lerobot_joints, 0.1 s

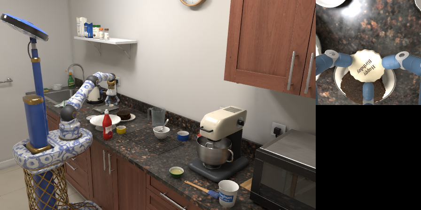R joints -23 54 9 48 -6 83 16, 590 270 120, -9 -3 -100, 97 24 -9, 47, tips 0 -35 136, 27 15 134, -26 15 132. Torso joints 575. Base. Camera -727 -1689 871, 66 68 -31, 72 -69 1
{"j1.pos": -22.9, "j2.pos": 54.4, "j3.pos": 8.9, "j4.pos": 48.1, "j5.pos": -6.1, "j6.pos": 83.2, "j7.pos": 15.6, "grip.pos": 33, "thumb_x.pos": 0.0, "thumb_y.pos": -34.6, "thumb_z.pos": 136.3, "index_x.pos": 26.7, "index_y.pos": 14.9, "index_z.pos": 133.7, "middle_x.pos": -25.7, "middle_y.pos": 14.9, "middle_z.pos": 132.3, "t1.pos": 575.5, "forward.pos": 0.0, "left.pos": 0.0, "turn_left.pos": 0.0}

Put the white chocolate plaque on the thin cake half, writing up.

{"j1.pos": -19.4, "j2.pos": 56.9, "j3.pos": 8.4, "j4.pos": 44.6, "j5.pos": -6.4, "j6.pos": 84.1, "j7.pos": 11.5, "grip.pos": 23, "thumb_x.pos": 0.0, "thumb_y.pos": -25.6, "thumb_z.pos": 132.3, "index_x.pos": 21.4, "index_y.pos": 11.2, "index_z.pos": 131.4, "middle_x.pos": -17.7, "middle_y.pos": 5.9, "middle_z.pos": 127.3, "t1.pos": 575.5, "forward.pos": 0.0, "left.pos": 0.3, "turn_left.pos": 0.0}
